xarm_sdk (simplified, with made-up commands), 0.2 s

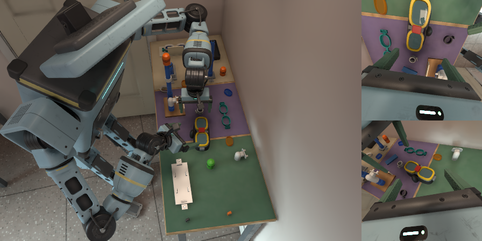R 397 25 144, 47 68 -57, 83 -56 0, 110. L 394 162 137, 1 0 -100, -96 -28 -1, 110. Base. Camera 577 -541 1122, -19 53 -83, 96 29 -3
right.set_servo_cartesian([396.7, 25.3, 144.3, 179.5, -55.4, 56.1])
right.set_gripper_position(850)
left.set_servo_cartesian([394.5, 161.5, 136.9, -179.3, 0.0, -73.6])
left.set_gripper_position(848)
base.move(0.0, 0.0, 0.0)

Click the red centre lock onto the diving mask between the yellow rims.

finish()
